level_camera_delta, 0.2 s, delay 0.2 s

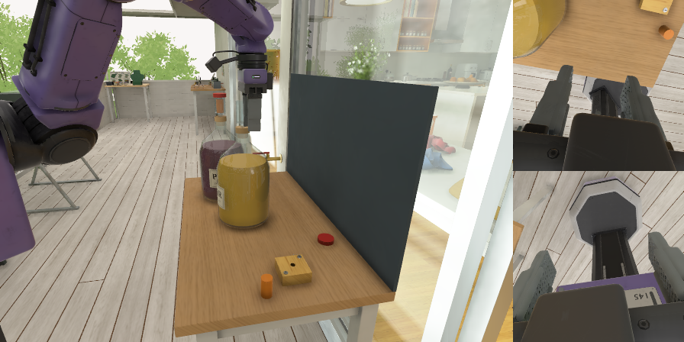R -252 39 112, 0 100 0, -60 0 -80, 94. L -11 131 685, 0 100 0, 21 0 -98, 50. Base. Camera 474, 0 34 94, 100 0 0

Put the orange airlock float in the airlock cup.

R500500500500500500500 L513591421500500500500 B500500500
